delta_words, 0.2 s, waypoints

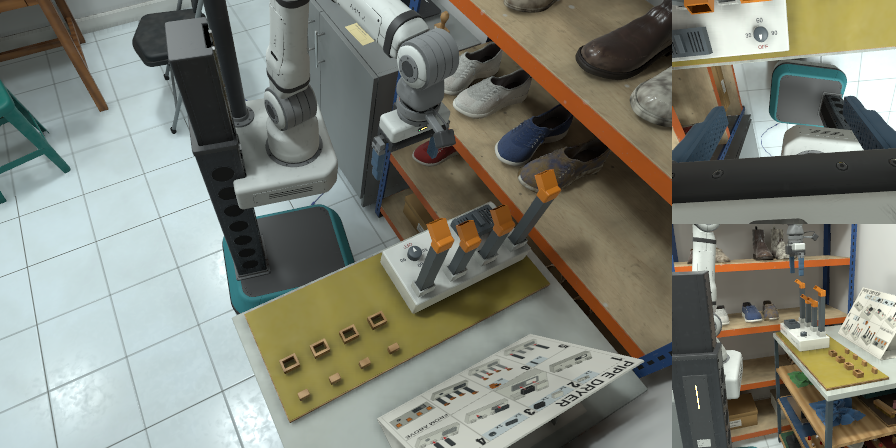R 143 646 549, 1 100 -1, -89 0 -45, 110. Base. Camera 1044, 2 84 53, 100 -2 0

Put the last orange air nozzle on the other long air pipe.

R left 2 up 1 away 3 tipaway 1 B499500499
